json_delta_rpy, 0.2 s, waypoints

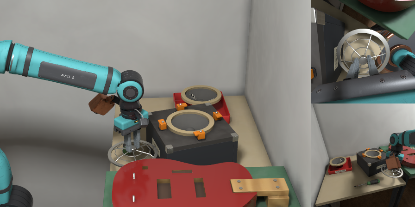R 432 -226 873, 0 0 -100, -99 -10 0, 24. Base. Camera -357 -1456 1814, 52 72 -47, 81 -59 -2

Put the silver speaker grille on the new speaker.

{"arm": {"position": {"x": 5.2, "y": -1.0, "z": 71.0}, "rotation": {"roll": -0.2, "pitch": 0.2, "yaw": 0.0}, "grip": 0.00}, "base": {"forward": 0.6, "left": 0.5, "turn_left": 0.0}}
